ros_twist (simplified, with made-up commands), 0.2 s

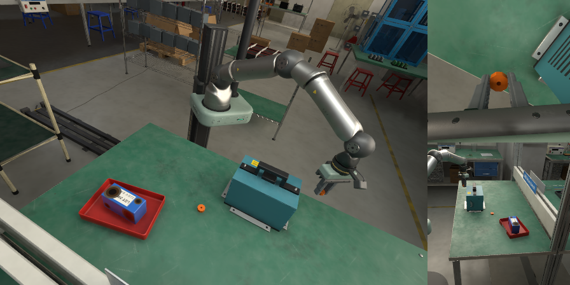R 700 147 119, 0 0 -100, -22 -98 0, 25. Base. Camera 949 -491 662, -67 39 -63, 37 91 17

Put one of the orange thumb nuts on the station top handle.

twist: {linear: {x: -0.013, y: -0.162, z: 0.143}, angular: {x: 0.00, y: -0.02, z: -0.72}}
gripper: {position: 0.000}
cmd_vel: {linear: {x: 0.000, y: 0.000}, angular: {z: 0.00}}
